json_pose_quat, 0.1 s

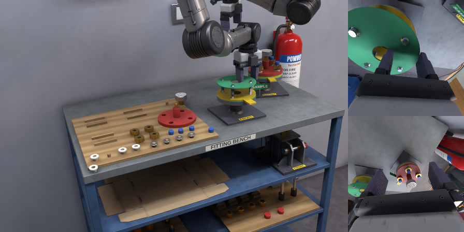R 417 -243 292, 10 -13 -99, 43 -89 16, 94. L 137 -125 146, 0 0 -100, -8 -100 0, 53. Base. Camera -942 685 609, 83 -37 -42, -44 -90 -6
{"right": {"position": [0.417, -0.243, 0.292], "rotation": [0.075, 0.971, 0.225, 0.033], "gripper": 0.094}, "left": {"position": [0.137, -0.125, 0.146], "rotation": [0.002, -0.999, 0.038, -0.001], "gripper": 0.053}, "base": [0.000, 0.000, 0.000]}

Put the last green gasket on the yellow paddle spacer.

{"left": {"position": [0.137, -0.125, 0.126], "gripper": 0.047}}
